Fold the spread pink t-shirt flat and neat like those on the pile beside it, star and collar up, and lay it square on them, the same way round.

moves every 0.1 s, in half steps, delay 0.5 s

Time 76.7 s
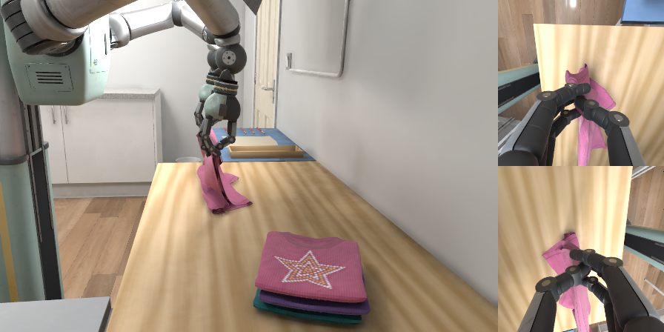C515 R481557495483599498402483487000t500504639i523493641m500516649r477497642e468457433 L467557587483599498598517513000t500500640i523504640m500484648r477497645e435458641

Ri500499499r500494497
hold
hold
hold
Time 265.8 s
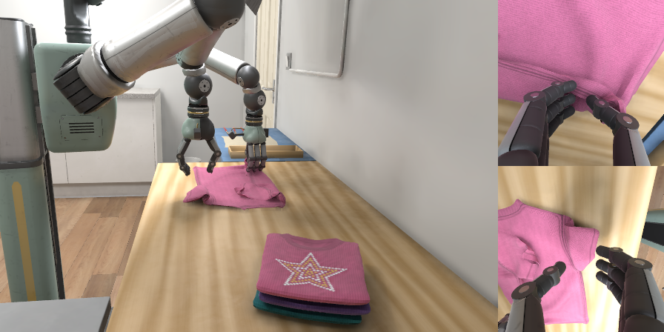C515 R467576519499600500401499483046t500467645i523531647m500531647r477531647e486473455 L508592580500600501466500594015t500517645i523484647m500484647r477484646e447491616

hold
L497502501
L497502501
L497502501
L497502501
L497502501
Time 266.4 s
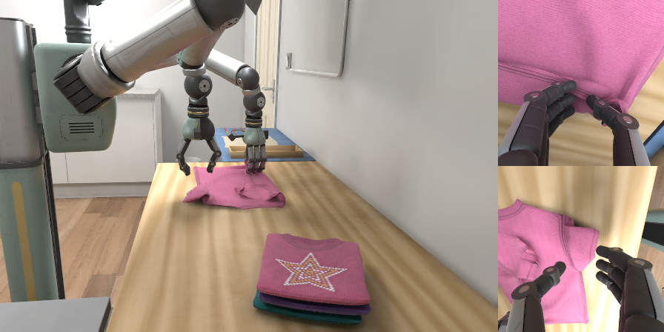C515 R467576519499600500401499483046t500467645i523531647m500531647r477531647e486473455 L508592580500600500466500594015t500517645i523484647m500484647r477484646e447492616

L498502499
L498502499
L497502501
hold
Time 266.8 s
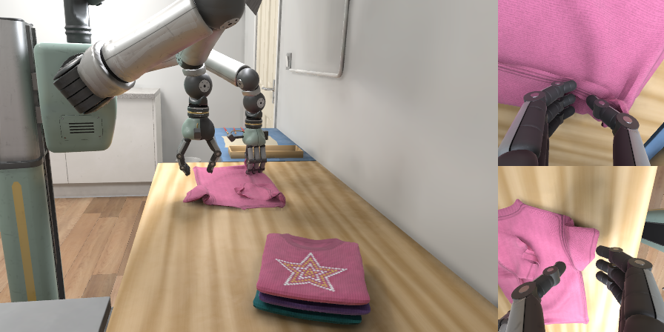C515 R467576519499600500401499483046t500467645i523531647m500531647r477531647e486473455 L507593580500600500466500594015t500517645i523484647m500484647r477484646e447492616

hold
Li500499500
hold
hold
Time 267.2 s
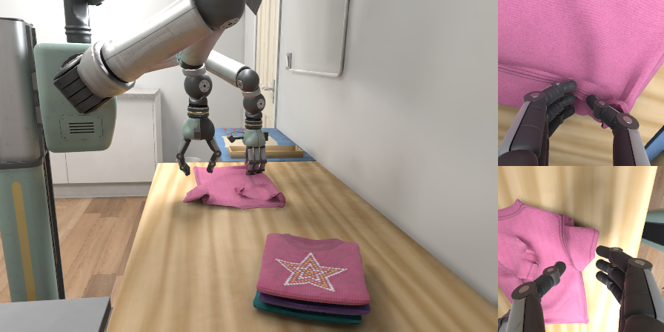C515 R467576519499600500401499483046t500467645i523531647m500531647r477531647e486473455 L507594580500600500466500594015t500517645i523485647m500484647r477484646e448492616

L499500502t500504500i500496500m500498500r500497501
L498500503
L497502505t500505500i500495500m500497500r500496501
L496500507t500506500i500494500m500497500r500495500
L496500507m500497500r500495500
L496502507t500507500i500493500m500495499r500494499
L496502507t500506500m500495499
Lt500508500i500493500m500493499r500493499
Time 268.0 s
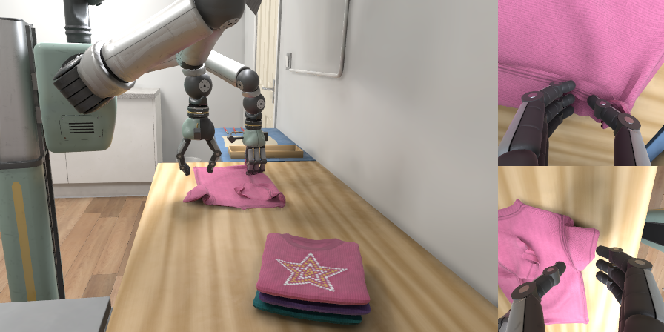C515 R467576519499600500401499483046t500467645i523531647m500531647r477531647e486473455 L507594581500600500466500594020t500520645i523482646m500482647r477482647e447493616

L495500504t500508500i500494500m500493500r500493500
L494500506t500508500i500493500m500492500r500493500
L497500505t500509501i500492501m500491501r500492501
L497502505i500493501m500492501
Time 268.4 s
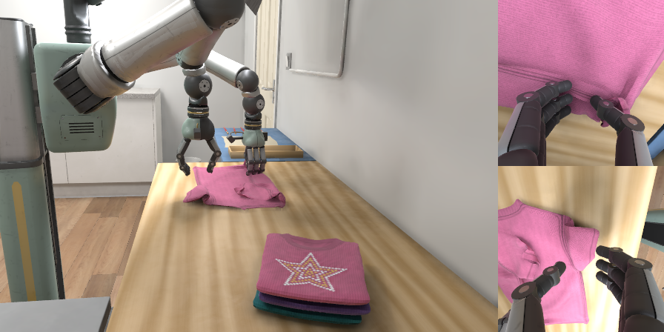C515 R467576519499600500401499483046t500467645i523531647m500531647r477531647e486473455 L507594582500600500466500594029t500525644i523476646m500478646r477476646e447493617

L496502507t500510501i500492501m500492501r500493501
Lm500493500r500494500
L496502507t500511500i500491500m500492500r500493500
L496502507r500494500
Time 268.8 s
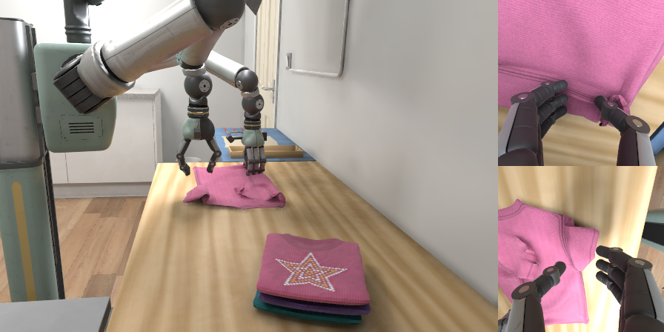C515 R467576519499600500401499483046t500467645i523531647m500531647r477531647e486473455 L507594583500600500466500594046t500532645i523469646m500469646r477468646e446493618

L496502507t500512499i500491500m500493500r500493500
L495502508r500494500
L495502508t500513499i500492500m500493500r500493500
L495500508t500512500r500494500
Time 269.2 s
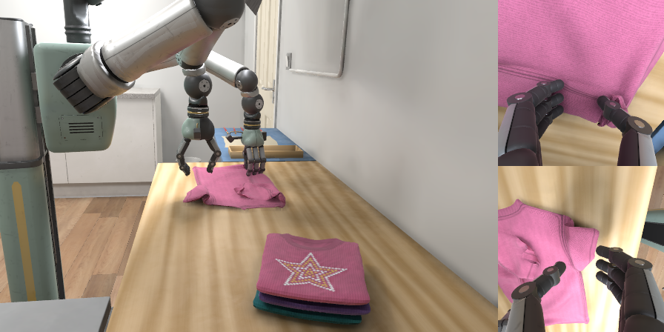C515 R467576519499600500401499483046t500467645i523531647m500531647r477531647e486473455 L506594584500600500466500594054t500536645i523465646m500463646r477464646e446493619

L494502506t500514500i500492500m500493500r500492500
L494502506r500494500
L496500507t500512500i500494500m500494501r500493500
L496502507
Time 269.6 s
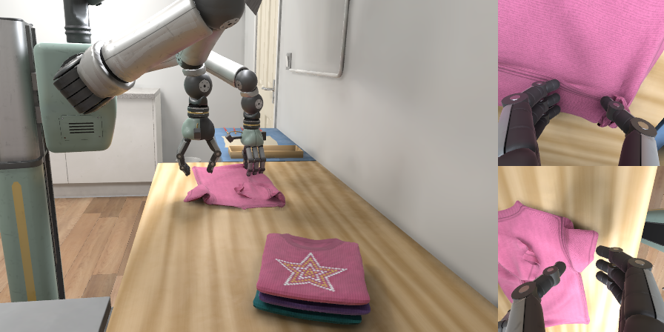C515 R467576519499600500401499483046t500467645i523531647m500531647r477531647e486473455 L506594585501600500466500594066t500542644i523458646m500458646r477458646e446493620

L496502507i500496501
Lt500497500i500502500m500502500r500502500
Lt500488500i500508500m500507500r500508500
Lt500481499i500512500m500511500r500512500
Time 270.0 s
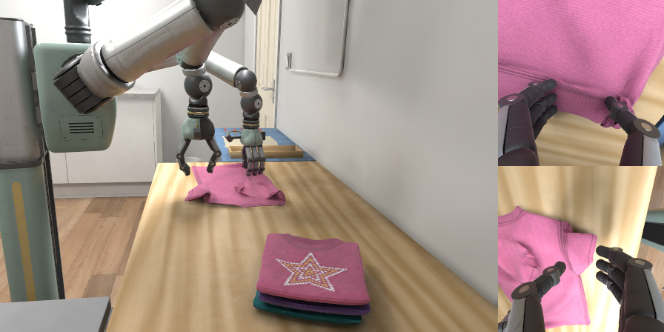C515 R467576519499600500401499483046t500467645i523531647m500531647r477531647e486473455 L505594586501600500466500594078t500549644i523452646m500453646r477452646e445492621

Lt500483499
Lt500487499i500511500m500510500r500510500
Li500510499m500509499r500508499
Lt500497500r500507500
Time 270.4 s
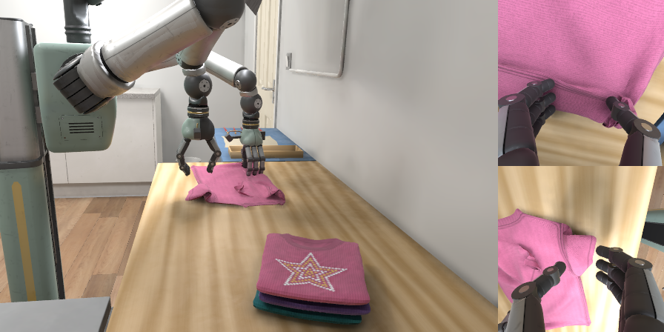C515 R467576519499600500401499483046t500467645i523531647m500531647r477531647e486473455 L505594587501600500466500594073t500545645i523454646m500454647r477454646e445493621

Li500506500m500506500r500505500
hold
Lt500501501
Li500503500r500502500
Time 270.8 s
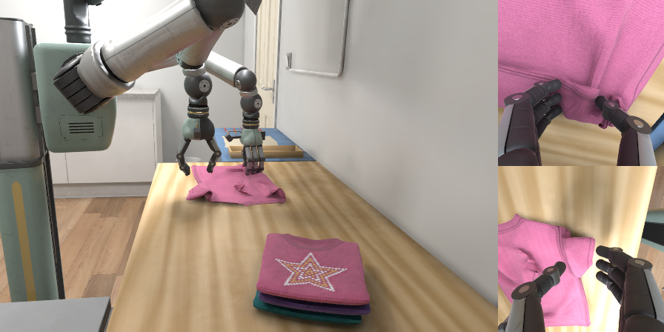C515 R467576519499600500401499483046t500467645i523531647m500531647r477531647e486473455 L505594587501600500466500594046t500529644i523465646m500465646r477465646e445492621

hold
Lt500501500
L496504502
hold
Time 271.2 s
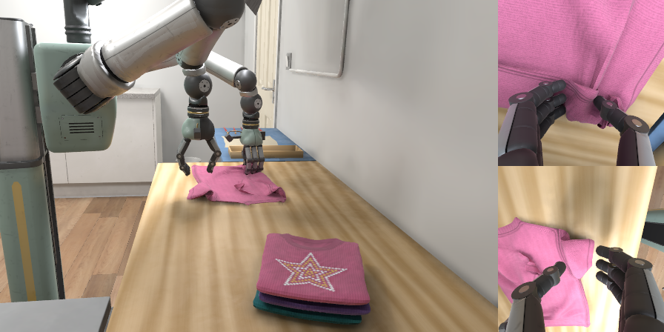C515 R467576519499600500401499483046t500467645i523531647m500531647r477531647e486473455 L505594587501600500466500594041t500530644i523470646m500471646r477471646e445492621

L496504502502500501500
L496506502
hold
hold
Lr500500501
hold
L496506502
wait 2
Lt500502500i500500501m500499500r500499500
L494506506t500508501i500494501m500493501r500493501
L493506507t500503500i500498500m500497500r500497500
L495506508t500506500i500495500m500495500r500494500
Lt500502500i500498500m500498500r500498500
L494506506t500506500i500495500m500494500r500494500
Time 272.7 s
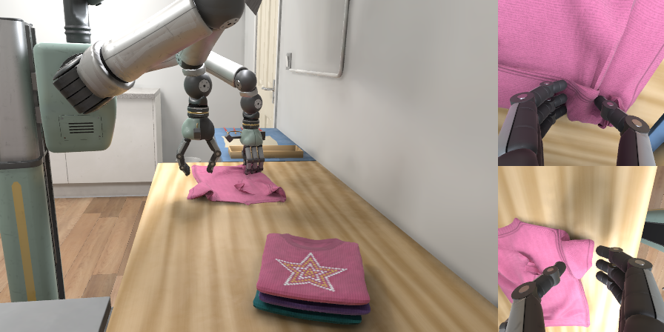C515 R467576519499600500401499483046t500467645i523531647m500531647r477531647e486473455 L505594587501600500466500594041t500530644i523470646m500471646r477471646e445493621

L494506506i500497501m500496501r500496500
L494506506t500508500i500494501m500493501r500492500
L494506506t500506500i500496501m500495501r500495500
L494506506t500508500i500493500m500492500r500492500
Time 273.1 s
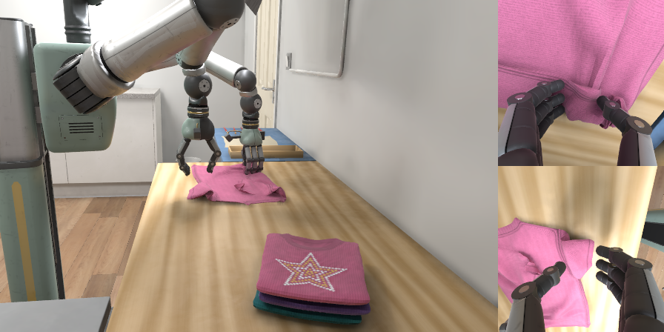C515 R467576519499600500401499483046t500467645i523531647m500531647r477531647e486473455 L505594588500600500466500594051t500535645i523465646m500466646r477466646e445493622

L494506506i500495500r500495500
L495506504t500508500i500492500m500491500r500492500
L495506504
L495506504t500509500i500491500m500490500r500491500
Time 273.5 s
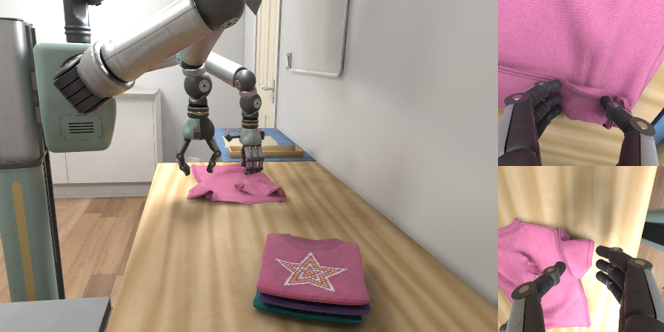C515 R467576519499600500401499483046t500467645i523531647m500531647r477531647e486473455 L505594589500600500466500594061t500541645i523461646m500462647r477461646e444493623

L495506504t500507500r500494500
L495506504t500511500i500490500m500489500r500491500
L495506504t500510499i500492500m500491500r500493500
L494506506t500513499i500489500m500488500r500490500
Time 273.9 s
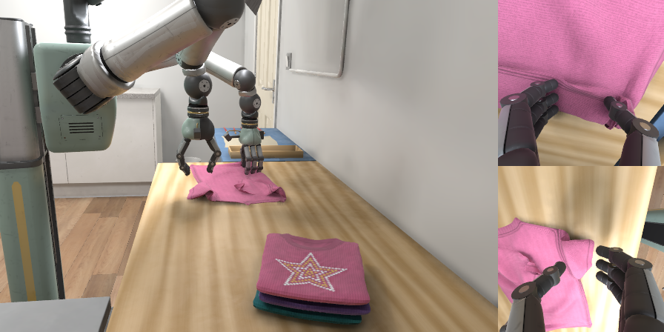C515 R467576519499600500401499483046t500467645i523531647m500531647r477531647e486473455 L504594590500600500466500594073t500547645i523455646m500456646r477455646e443492624

L496506507t500512499i500491500m500490500r500495500
L496506507t500516499i500488500m500487499r500493500
Li500491500m500489499r500497500
L494506506t500519497i500488499m500487498r500495499
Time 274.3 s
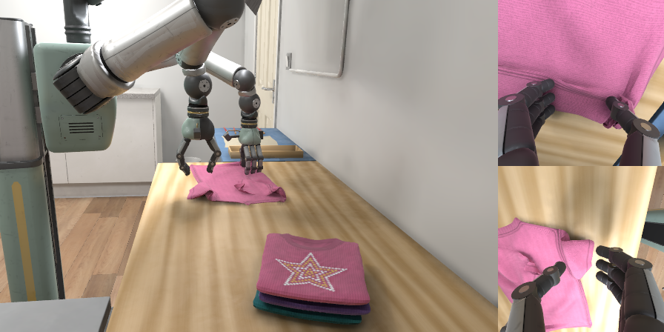C515 R467576519499600500401499483046t500467645i523531647m500531647r477531647e486473455 L504594591500600500466500594080t500549645i523450646m500451646r477448646e443492625

L493506507t500523496i500485498m500487498r500492499
Lt500527494i500480497m500487498r500489499
Lt500527494i500475496m500487498r500487499
L498506503t500523493i500473493m500491499r500486498
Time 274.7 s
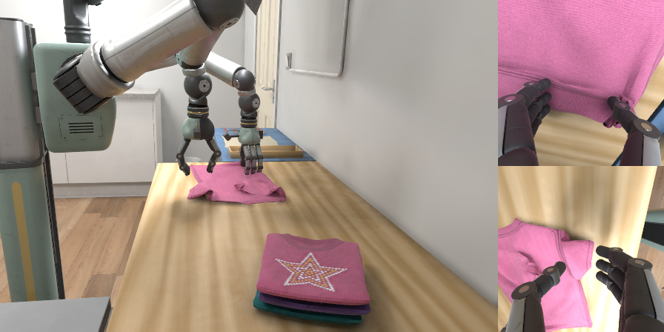C515 R467576519499600500401499483046t500467645i523531647m500531647r477531647e486473455 L504594592500600500466501594093t500553645i523446647m500442647r477441647e443492625

Lt500519494i500472492m500500501r500495500
Li500477491m500506502r500503501
Lt500505499i500492496m500507503r500506502
Lt500500501i500508503m500507503r500506502
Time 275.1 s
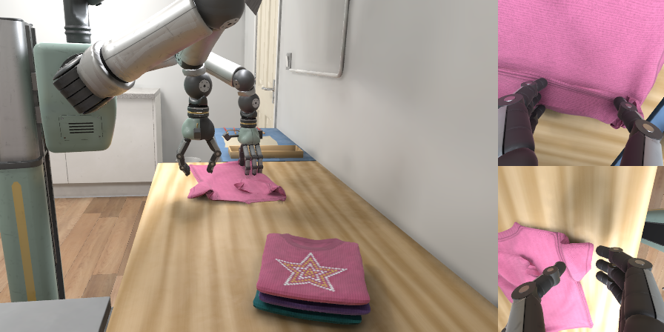C515 R467576519499600500401499483046t500467645i523531647m500531647r477531647e486473455 L503594593500600500466500594120t500564645i523440648m500426644r477430646e442492626

Lt500496503i500515506m500507503r500505502
Lt500494504i500515506r500505502
L496502502t500494504i500507504m500505502r500503501
Lt500490504i500505503r500503501
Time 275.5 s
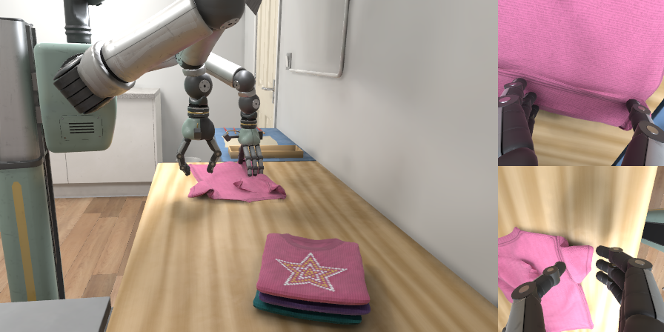C515 R467576519499600500401499483046t500467645i523531647m500531647r477531647e486473455 L503595593500600500466500594126t500581640i523412640m500425645r477426645e443493626

Lt500488505i500506503m500506502r500504502
Lt500485505i500508503m500507502r500506502
hold
hold
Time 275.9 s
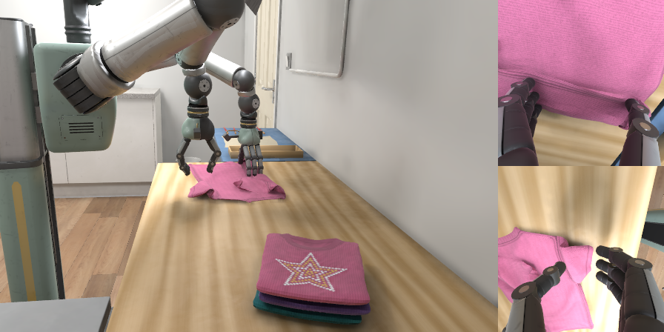C515 R467576519499600500401499483046t500467645i523531647m500531647r477531647e486473455 L503595593500600500466500594126t500577643i523425646m500428646r477429647e442493626

hold
Lt500494501i500504501r500501500
Lt500496501i500503501m500502501
R506498506501498498500 L498504499t500493501i500505501m500504501r500502500
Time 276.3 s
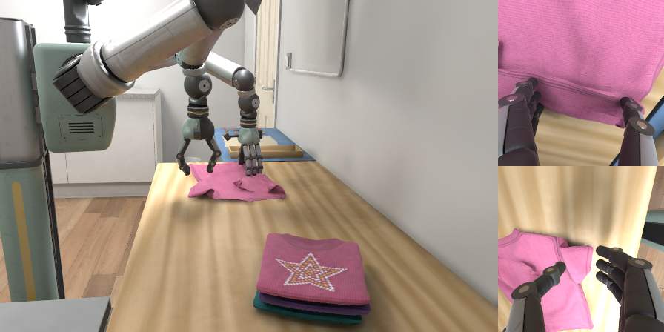C515 R467576519499600500401499483046t500467645i523531647m500531647r477531647e486473455 L503594593500600501466500594120t500569647i523429647m500431647r477433648e442492625

R519498515501492498500 L498498496t500494501
R529498521500490500500 L497492493t500490502i500507501m500506501r500504501
R534498524500490500500 L497488493
R534498524499488497500 L497484493t500493501i500504501m500504501r500504501
R533498523499488497500 L498482492t500496500i500502500m500502500r500503500
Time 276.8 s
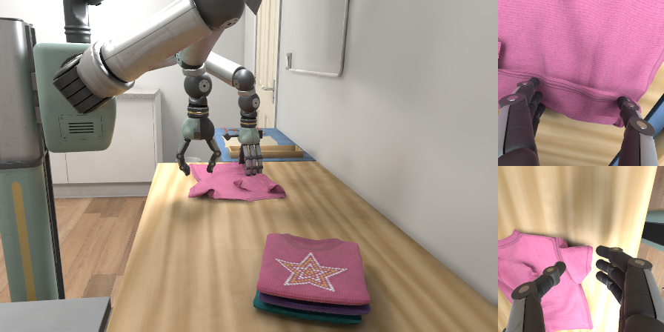C515 R468576520500600500402500482046t500467645i523531647m500531647r477531647e486473455 L503594593500600501466499594115t500566647i523431648m500433648r477435648e443492625

R533498526501490498500 L499480494t500492500i500505500m500505500r500505500
R535500527 L498478499t500492500i500505500m500505500r500505500
R538502529t500501500i500499500m500499500r500499500e503502528 L498474503t500491499i500506500m500506500r500506500
R540502530 L497472505t500512496i500494498m500494498r500493498
